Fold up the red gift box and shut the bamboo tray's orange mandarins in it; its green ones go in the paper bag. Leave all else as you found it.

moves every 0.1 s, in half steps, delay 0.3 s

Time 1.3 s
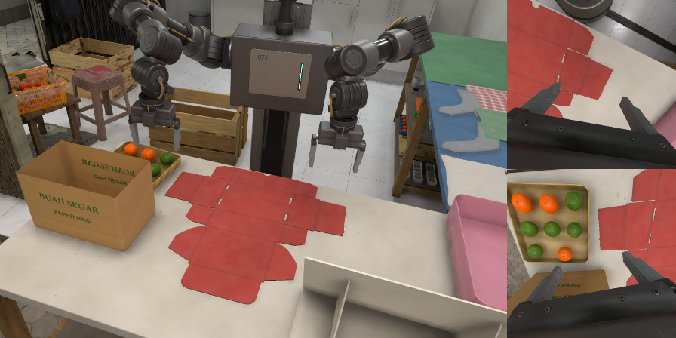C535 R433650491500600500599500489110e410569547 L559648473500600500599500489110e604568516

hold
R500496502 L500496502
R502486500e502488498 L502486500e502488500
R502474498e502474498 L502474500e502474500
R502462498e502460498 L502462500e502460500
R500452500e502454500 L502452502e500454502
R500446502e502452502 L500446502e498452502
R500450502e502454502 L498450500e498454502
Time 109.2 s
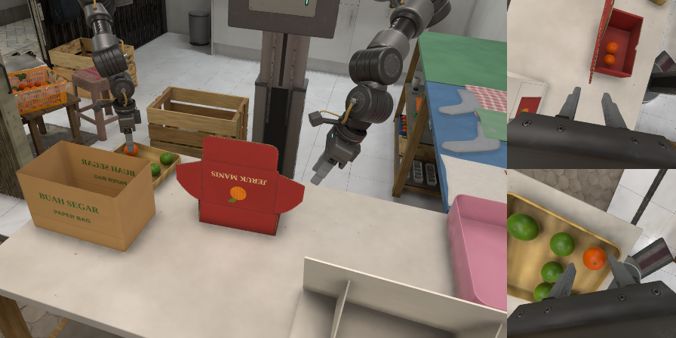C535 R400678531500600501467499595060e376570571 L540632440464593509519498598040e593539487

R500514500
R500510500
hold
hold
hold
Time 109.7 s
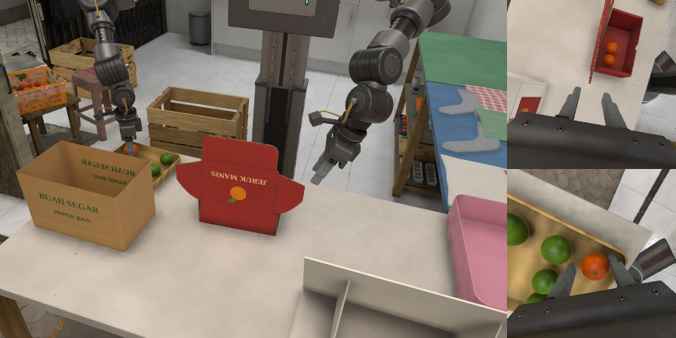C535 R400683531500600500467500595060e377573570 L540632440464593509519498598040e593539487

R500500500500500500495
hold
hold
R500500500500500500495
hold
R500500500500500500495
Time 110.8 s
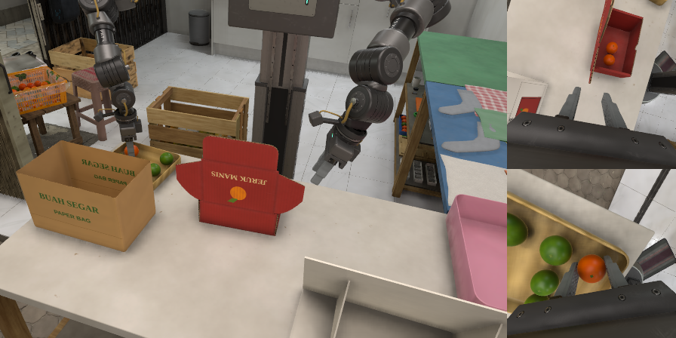C535 R400684531500600500467500595045e378573570 L540632440464593509519498598040e593539487

R500468502500500500505
R500444500
R502424500
R500430500
R500464500500500500500
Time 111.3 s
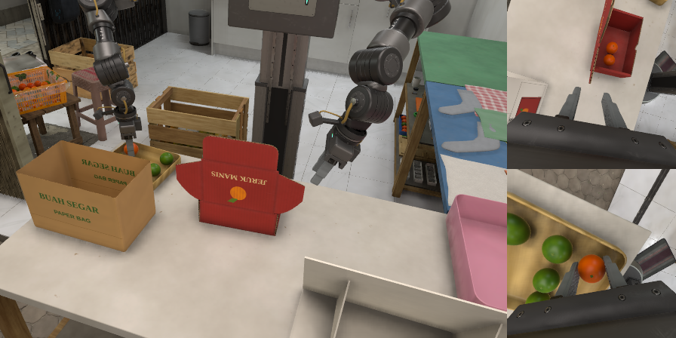C535 R400680531500600500468500595043e376570572 L540632440464593509519498598040e593539487

R500492500
hold
hold
R511480493500502500500
R525460484
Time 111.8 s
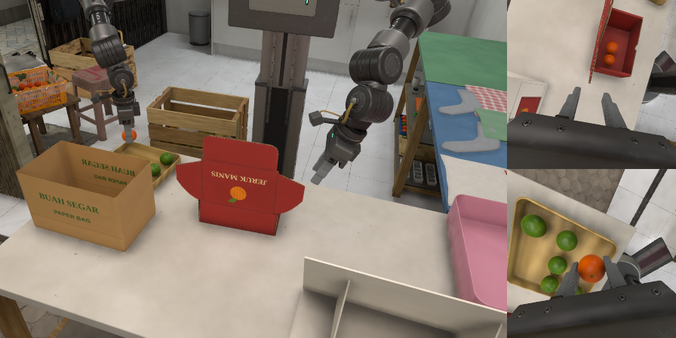C535 R400669531500600500468500595043e374565574 L540632440464593509519498598040e593539487

R549454466498508498500
R568460452496514496500e518488449
R579472443496518496500
R584484437494516495500
R586494437496516496500
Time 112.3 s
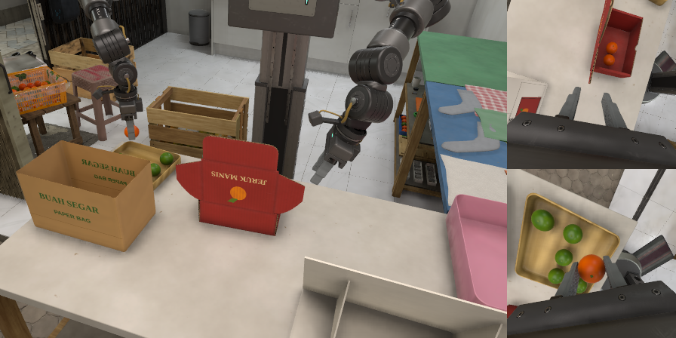C535 R407662526501600499472502596043e375563568 L540632440464593509519498598040e593539487

R586496439496514496500
R590496438494514495500
R588496437494514497500
R586498437496514496500
R588498435496516496500
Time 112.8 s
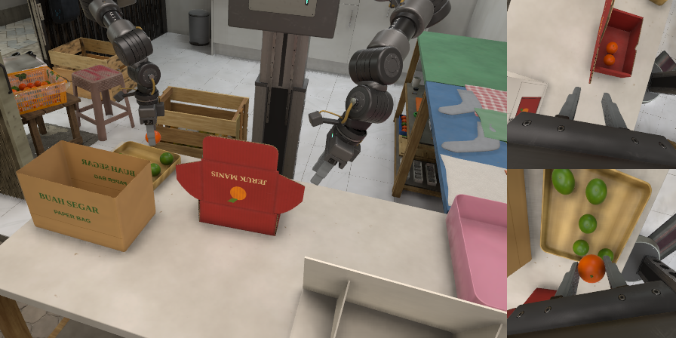C535 R429658510504600495486506599043e387566550 L540632440464593509519498598040e593539487

R588498437494516495500e567508440
R586498439494514495500
R586498437494514495500
R588500437496514496500
R588498437497514494500
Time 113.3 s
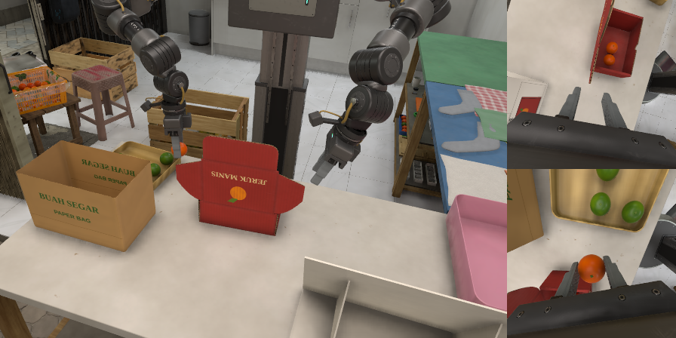C535 R452658494507599490500510599043e404569534 L540632440464593509519498598040e593539487

R586502437497516494500
R577522442494516495500
R569544446494514495500
R550570456
R531586467
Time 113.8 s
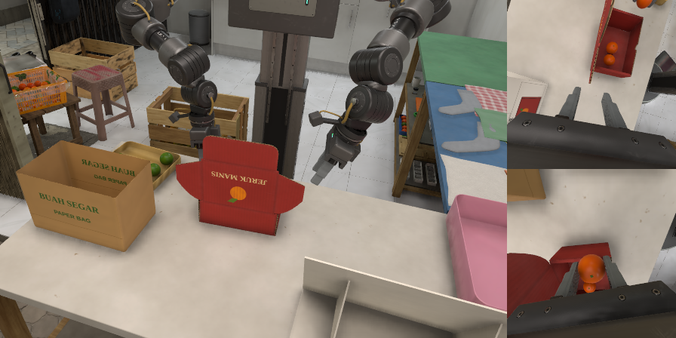C535 R475659478510599486514512598043e426573523 L540632440464593509519498598040e593539487

R516584479498500500500
R507568489
R500548496
R498532500500500500514
R498516500
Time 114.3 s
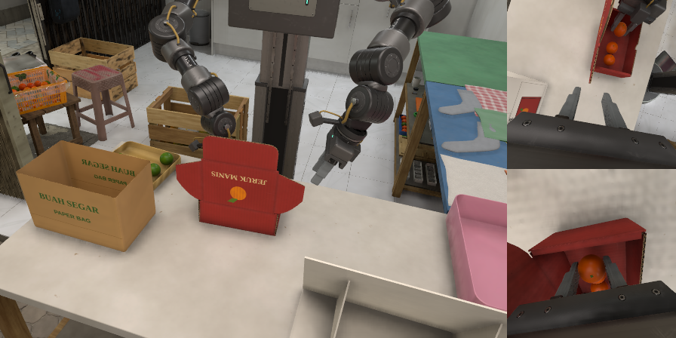C535 R485677469511598485519513597043e444583523 L541632440464593509519498598040e593539487

hold
hold
hold
hold
hold
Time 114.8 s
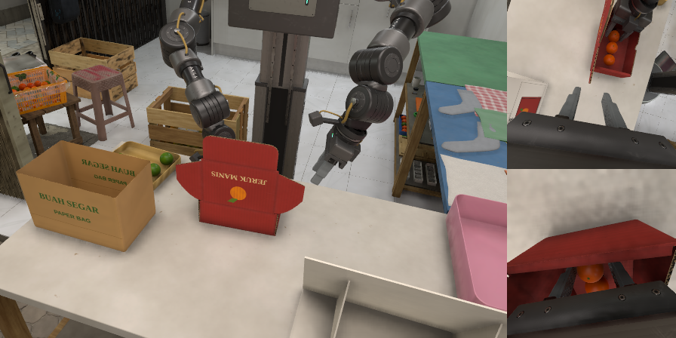C535 R485683468511598484519513597057e447585523 L540632440464593509519498598040e593539487

hold
R498476504
R493450509e456468494
R489420513
R486404517500500500495
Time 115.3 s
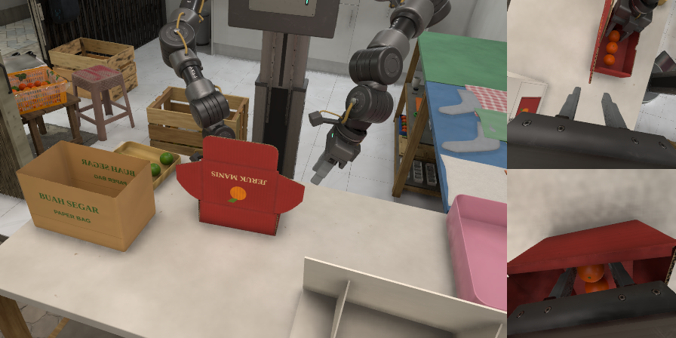C535 R485683468511598484519513597057e445585523 L540632440464593509519498598040e593539487

R481410514506500497500
R475426514515500493500
R467436511519500492495
R461436511519500492500
R449426510512500495495e460444497
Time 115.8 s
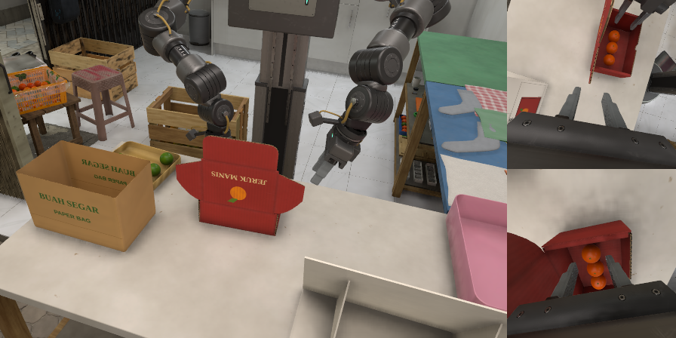C535 R482663472513598486519511598052e432573522 L540632440464593509519498598040e593539487

R441414507506500499500e450424500
R435408504504500504500e454406500
R438416497503500506500e472400496
R448440469509498513500e530408475
R459466442515498517500e592430456
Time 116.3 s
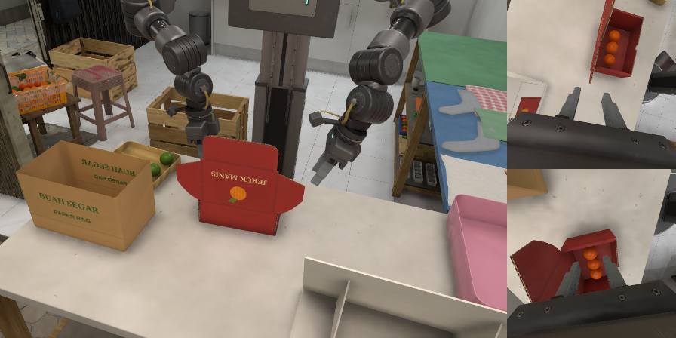C535 R469643474516599496519500598042e421557521 L540632440464593509519498598040e593539487

R473488421513500513497e629464453
R480498412e636496462
R488500433e606514477
R495498467e559516491
R497500492e520510498
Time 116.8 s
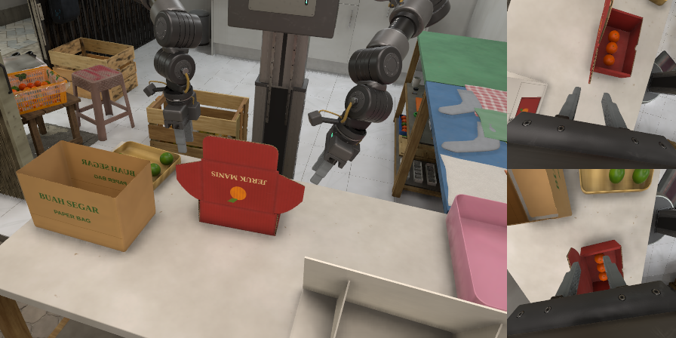C535 R458632462507600505519493598042e442543514 L541632440464593509519498598040e593539487

Re504506500
hold
hold
hold
hold
